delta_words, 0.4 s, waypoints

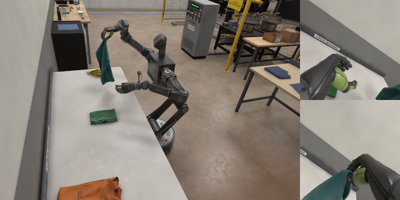R -348 629 1760, -45 87 -22, -79 -50 -36, 0, tips 14 44 122, 21 58 125, 4 59 125, -12 54 122, -28 56 109. L -176 870 1406, -66 34 67, 71 0 70, 45, tips 15 -17 124, 21 -77 125, 4 -77 125, -13 -78 122, -28 -79 110. Base. Camera 2001, 5 58 81, 100 -8 0

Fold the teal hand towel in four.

R right 4 up 1 near 2 close 1t503509496i499492497m500497498r500500500l500500500 L right 3 near 1 tipaway 0 open 1t500500500i500500500m500500500r500500500l500500500 B500500500
